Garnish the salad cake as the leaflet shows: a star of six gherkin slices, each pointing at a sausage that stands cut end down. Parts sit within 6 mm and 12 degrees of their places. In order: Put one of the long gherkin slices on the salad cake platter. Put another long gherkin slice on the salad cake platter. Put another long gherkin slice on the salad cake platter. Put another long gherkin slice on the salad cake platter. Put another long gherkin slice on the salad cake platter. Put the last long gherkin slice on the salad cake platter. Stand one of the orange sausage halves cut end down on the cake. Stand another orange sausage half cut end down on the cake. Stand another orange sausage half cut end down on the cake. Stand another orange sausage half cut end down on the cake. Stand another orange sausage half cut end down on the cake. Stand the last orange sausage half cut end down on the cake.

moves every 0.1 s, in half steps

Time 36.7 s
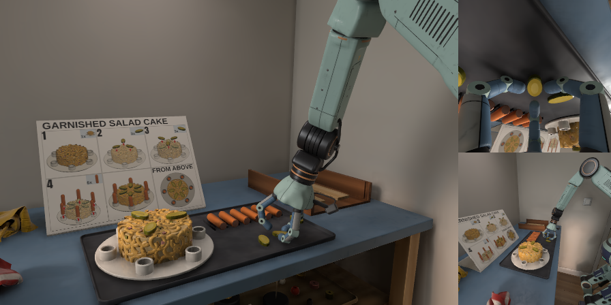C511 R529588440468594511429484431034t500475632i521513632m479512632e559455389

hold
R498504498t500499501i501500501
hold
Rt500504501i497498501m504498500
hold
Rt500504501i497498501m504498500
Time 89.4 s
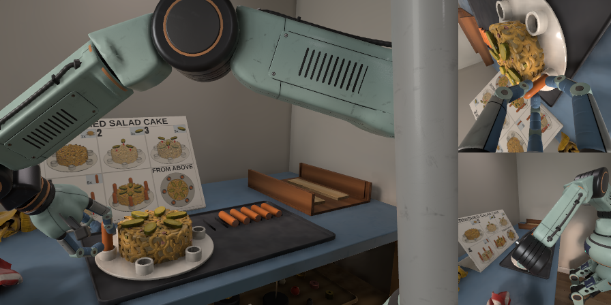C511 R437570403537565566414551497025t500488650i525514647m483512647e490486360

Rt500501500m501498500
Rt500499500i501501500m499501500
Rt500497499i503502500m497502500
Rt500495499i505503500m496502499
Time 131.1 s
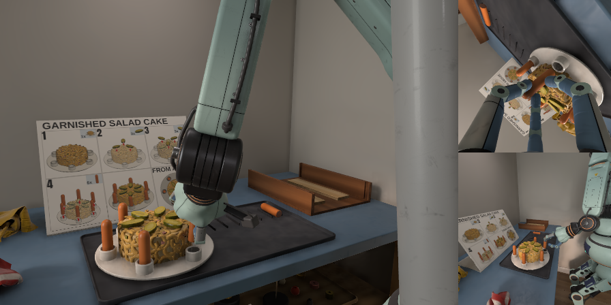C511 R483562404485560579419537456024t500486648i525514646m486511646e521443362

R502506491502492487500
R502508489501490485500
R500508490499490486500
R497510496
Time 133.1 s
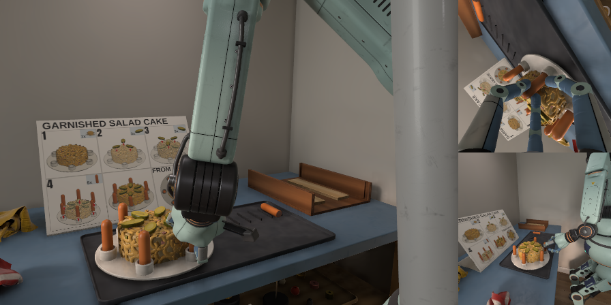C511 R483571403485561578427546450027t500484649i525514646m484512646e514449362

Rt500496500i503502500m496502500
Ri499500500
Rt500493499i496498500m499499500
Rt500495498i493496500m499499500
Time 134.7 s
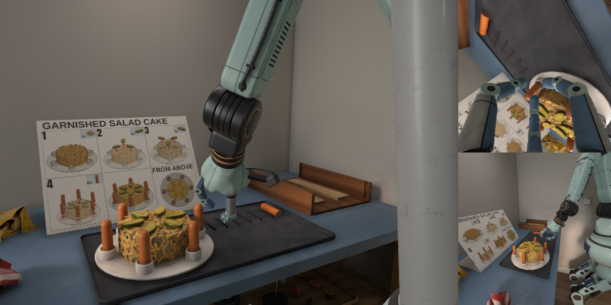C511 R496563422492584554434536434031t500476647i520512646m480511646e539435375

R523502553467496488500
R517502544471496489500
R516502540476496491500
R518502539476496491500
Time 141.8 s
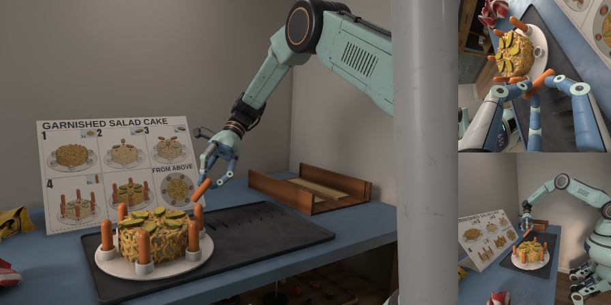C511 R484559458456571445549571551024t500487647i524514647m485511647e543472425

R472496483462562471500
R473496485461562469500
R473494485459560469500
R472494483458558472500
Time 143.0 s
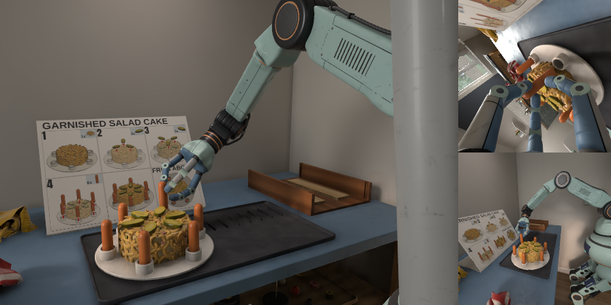C511 R462561446439560447579540454024t500487647i524514647m485511647e536471420

R500500500
hold
hold
R501504506505496503500
R504508511509494506500
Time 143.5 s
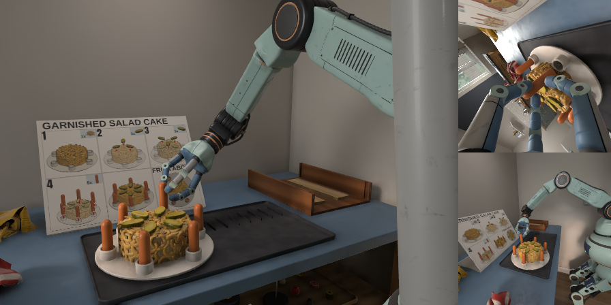C511 R462562447439560448579542456024t500487647i524514647m485511647e536471421

R505510513510492508500
R505510513507492507500
R501512506505496503500
R499512496502500502500
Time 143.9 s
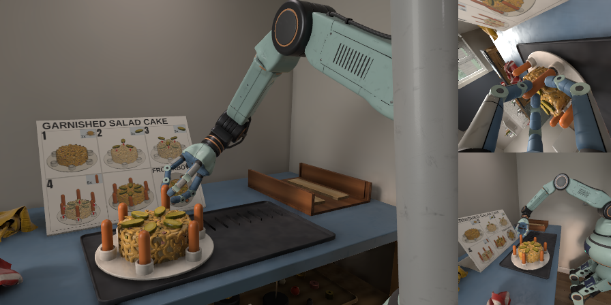C511 R463564449439560448579547462024t500487647i524514647m485511647e536473422

R498510490
R498510490
R496512493
R496512493
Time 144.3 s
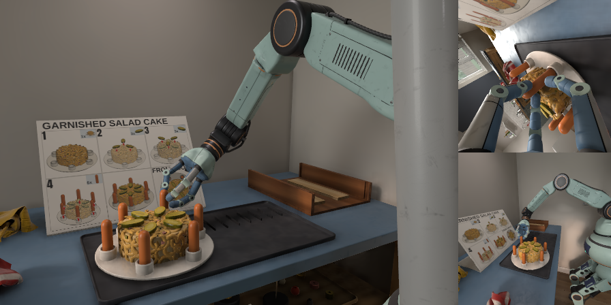C511 R462567447439560449579548462024t500487647i524514647m485511647e535474422

R500514498
R503516504
R501516504
R500514502
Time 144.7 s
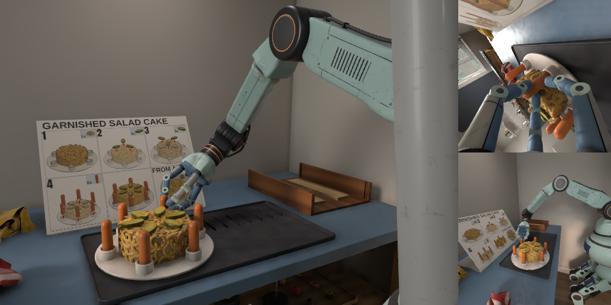C511 R462570447439560448579548462024t500487647i524514647m485511647e535476423

R500508502
hold
R500500500
hold
Rt500504499m505494498
Rt500501499m502498499
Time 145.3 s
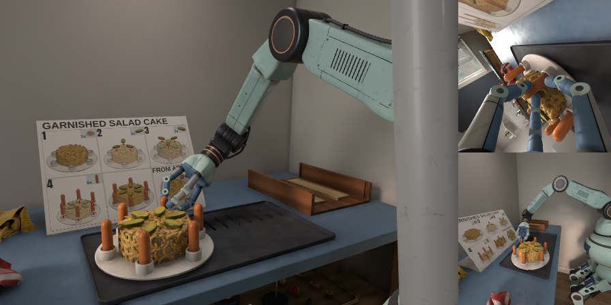C511 R462571447439560449579548462024t500487647i524514647m485511647e534477423

Rt500499500i501501500m499501500
Rt500497500i503502500m497502500
Rt500496500i504502500m496502500
Ri501500500
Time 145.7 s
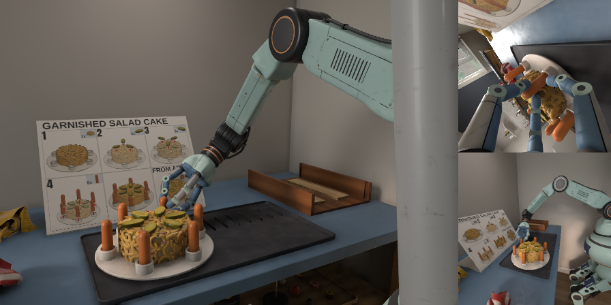C511 R462571447439560449579548462031t500483647i527516647m482513647e534477423

Rt500492500i496498500m498500500
Rt500494500i493496500m499499500
R500498502
R505490505m500499500
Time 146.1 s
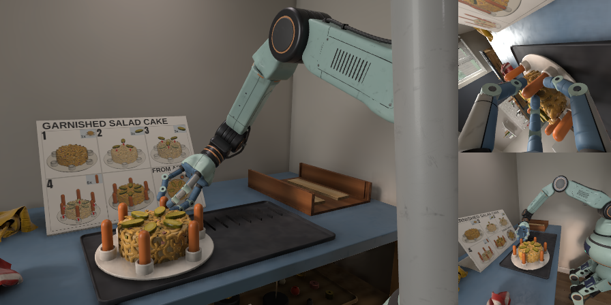C511 R463570448439560449579548462032t500477647i521512647m480513647e534477423

R512478508
R517458513t500500499
R518436517503500495500
R520420516518498480500
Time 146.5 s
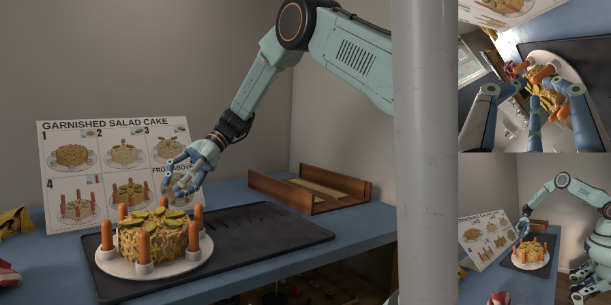C511 R466560451441564450581546463031t500477646i520512647m480512647e538471422

R521410514531498463500m500499500
R519408513538500454500
R517418513536500456500
R513438514525500471500
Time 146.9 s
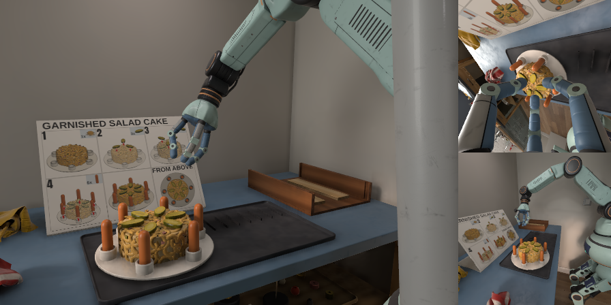C511 R471541454464589471592528473030t500477646i520512647m480512647e539454408

R510464508511500485500
R505486503
R500494502
hold
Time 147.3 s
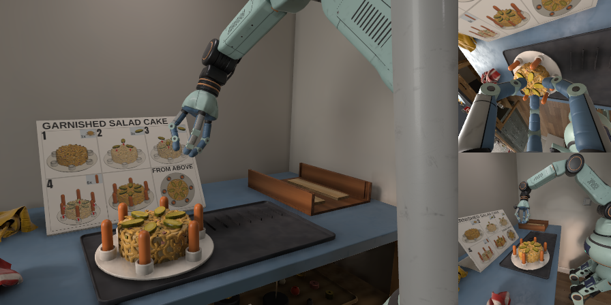C511 R472538455467591473593526473030t500477646i520512647m480511647e540451406

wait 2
Rt500488500i510506500m489506499
Rt500476500i520512500m479512499
Rt500467500i529517500m471517500
Rm477513500
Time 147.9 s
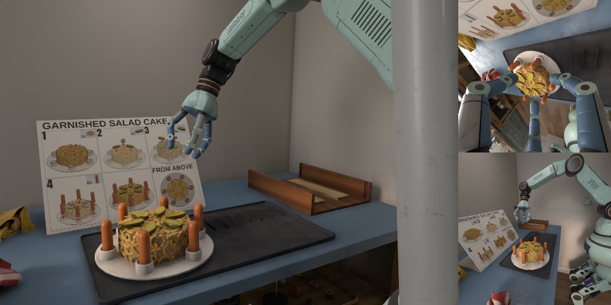C511 R472538455467591473593526473070t500455647i536521647m464521647e540451406

hold
hold
hold
hold
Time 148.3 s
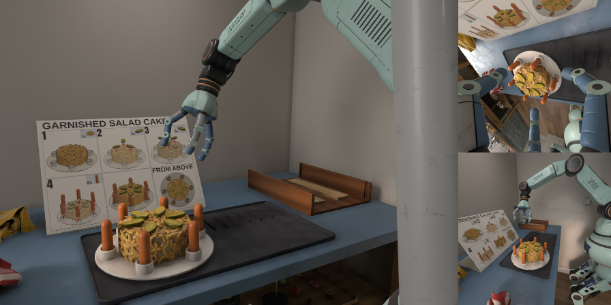C511 R472538455467591473593526473100t500442646i550529647m450529647e540451406

hold
hold
hold
hold
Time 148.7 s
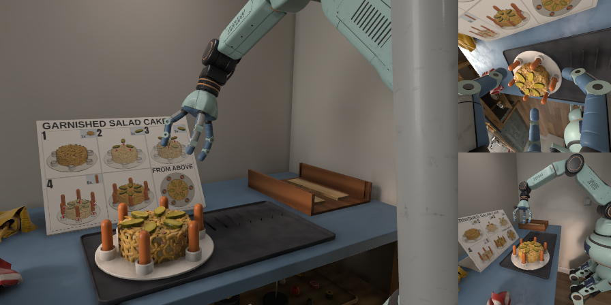C511 R472538455467591473593526473100t500442646i550529647m450529647e540451406

hold
hold
hold
hold
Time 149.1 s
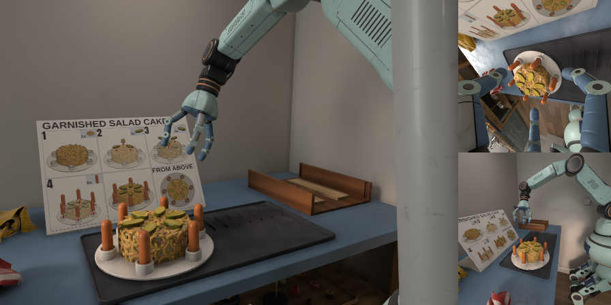C511 R472538455467591473593526473100t500442646i550529647m450529647e540451406

done
